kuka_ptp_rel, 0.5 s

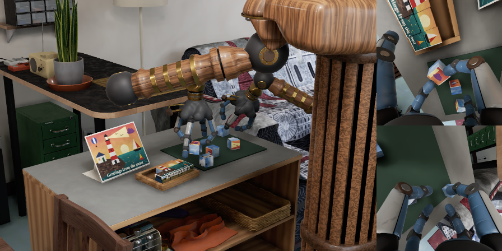R joints 42 32 -81 118 11 -88 104, 691 -28 102, 60 14 -79, 51 -83 24, 50, tips 0 -35 179, 35 0 179, 0 35 179, -35 0 178. L joints 60 75 -103 124 70 -88 -70, 536 230 103, 0 -1 -100, 73 69 -1, 33, tips 0 25 163, 121 0 174, 0 -27 163, -117 0 176. Torso joints 425. Base. Camera -1192 1175 857, 84 -44 -33, -47 -88 0

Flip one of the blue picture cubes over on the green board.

R: PTP_REL {A1 -7.34, A2 -12.46, A3 2.12, A4 3.93, A5 -22.46, A6 -10.34, A7 30.63}
R: GRIP(49.6)
L: PTP_REL {A1 6.29, A2 4.61, A3 -2.10, A4 -5.09, A5 3.16, A6 5.47, A7 -34.00}
L: GRIP(18.1)
L: SET_index({index_x -4.3, index_y 0.0, index_z 1.8})
L: SET_ring({ring_x 1.3, ring_y 0.0, ring_z -0.1})
SET_torso({t1 -0.9})
